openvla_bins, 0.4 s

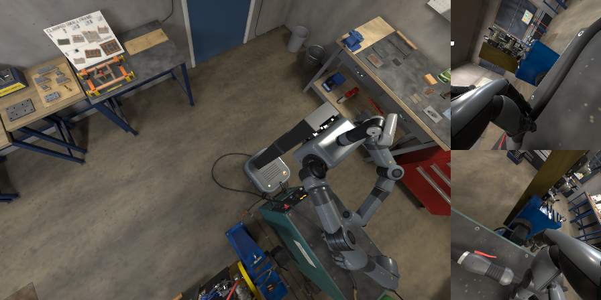R 700 631 983, 12 13 98, -91 41 6, 90, tips 17 -7 123, 28 100 125, 6 100 125, -17 99 121. L 656 569 1108, -1 67 74, 79 -45 42, 13, tips 17 -24 126, 24 -52 126, 6 -54 127, -12 -45 118. Base. Camera 1227, 7 -28 -96

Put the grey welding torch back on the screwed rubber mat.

128 128 128 128 128 128 239 128 128 128 128 128 128 128 128 128 128 128 128 125 131 147 128 128 128 1 128 128 128 128 128 128 128 128 128 128 128 128 128 128 128
